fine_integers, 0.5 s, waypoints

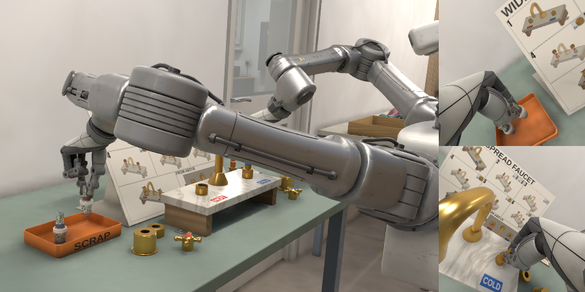R 556 -97 132, 5 -1 -100, 100 -5 5, 0, tips 17 39 134, 17 62 135, 7 49 68, -11 47 60. L 698 336 105, 5 0 -100, -100 -1 -5, 1, tips 16 -37 134, 18 -60 136, 7 -48 68, -11 -47 60. Base. Camera -112 996 428, 56 -80 -21, -81 -58 5
55632,-9682,13241,22478,21348,542,26,1667,3908,13406,1718,6224,13517,697,4885,6757,-1071,4696,6013,69753,33585,10546,-22028,21885,-575,93,1634,-3716,13420,1801,-6018,13585,667,-4840,6783,-1069,-4711,5994,0,0,0

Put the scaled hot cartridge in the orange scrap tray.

55692,-9686,13533,22478,21360,541,234,1663,3789,13409,1718,6337,13520,691,4883,6744,-1070,4703,6015,69797,33620,7542,-22021,21878,-556,0,2034,-5016,13020,1993,-4661,13079,663,-4783,6798,-1068,-4646,6021,-7,5,-1
